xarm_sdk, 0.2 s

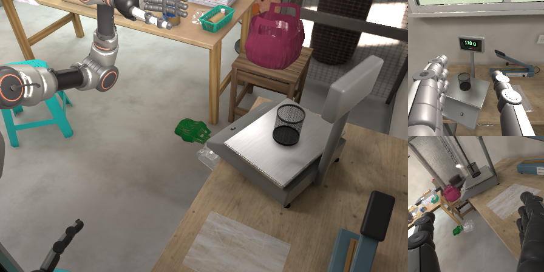R 492 -17 1142, 44 88 -16, 78 -47 -41, 126, tips 0 -75 145, 23 74 147, 0 74 147, -23 74 147. L 435 522 1369, 99 -11 -13, -12 -99 -10, 70, tips 0 35 156, 23 -53 154, 0 -53 154, -23 -53 154. Camera 784 -243 1786, -22 67 -71, 95 32 0
right.set_servo_cartesian([491.9, -16.8, 1142.2, -111.5, -63.8, -7.2])
right.set_gripper_position(850)
right.move_thumb(0.0, -75.3, 145.1)
right.move_index(23.0, 73.6, 146.8)
right.move_middle(0.0, 73.6, 146.8)
right.move_ring(-23.0, 73.6, 146.8)
left.set_servo_cartesian([435.0, 522.1, 1368.9, -143.2, -80.4, -43.5])
left.set_gripper_position(475)
left.move_thumb(0.0, 35.2, 155.8)
left.move_index(23.0, -52.9, 154.4)
left.move_middle(0.0, -52.9, 154.4)
left.move_ring(-23.0, -52.9, 154.4)

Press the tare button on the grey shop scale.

right.set_servo_cartesian([491.9, -16.8, 1142.3, -111.5, -63.8, -7.2])
left.set_servo_cartesian([435.0, 522.0, 1368.9, -143.1, -80.4, -43.6])
left.set_gripper_position(0)
left.move_thumb(0.0, -38.4, 130.3)
left.move_index(23.0, -15.1, 156.1)
left.move_middle(0.0, -15.1, 156.1)
left.move_ring(-23.0, -15.1, 156.1)
